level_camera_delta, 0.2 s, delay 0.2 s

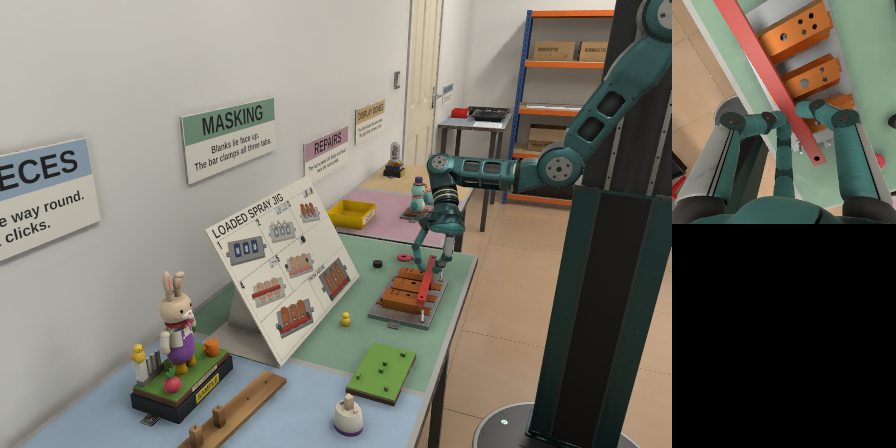R 239 519 1063, -16 97 -18, -23 14 96, 9, tips 0 -6 147, 21 12 152, -7 4 150. Base. Camera 601, 0 36 93, 100 0 0

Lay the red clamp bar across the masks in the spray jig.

R515508501496512491491t500507496i472484483m522487482
